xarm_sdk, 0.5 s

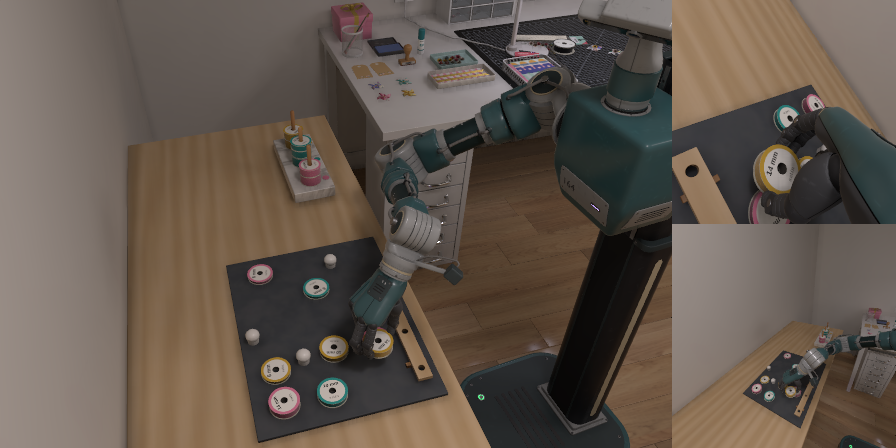R 530 53 67, 1 0 -100, 91 42 1, 49, tips 15 14 124, 24 78 125, 6 78 125, -10 40 59, -21 40 53. Base. Camera 825 700 948, -25 -72 -64, -94 34 -3
arm.set_servo_cartesian([530.0, 53.0, 67.0, 179.6, 0.0, 115.1])
arm.set_gripper_position(431)
arm.move_thumb(15.0, 14.4, 124.2)
arm.move_index(23.5, 77.8, 125.4)
arm.move_middle(6.0, 78.3, 125.4)
arm.move_ring(-9.6, 39.7, 58.7)
arm.move_little(-21.3, 40.2, 53.5)
base.move(0.0, 0.0, 0.0)

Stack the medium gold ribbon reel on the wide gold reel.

arm.set_servo_cartesian([519.0, -75.0, 100.5, 179.7, 0.2, 111.0])
arm.set_gripper_position(300)
arm.move_thumb(16.0, 29.2, 122.2)
arm.move_index(22.8, 69.9, 124.5)
arm.move_middle(5.6, 70.4, 123.2)
arm.move_ring(-9.6, 40.7, 57.6)
arm.move_little(-21.5, 41.9, 50.5)
base.move(0.0, -0.2, 0.0)
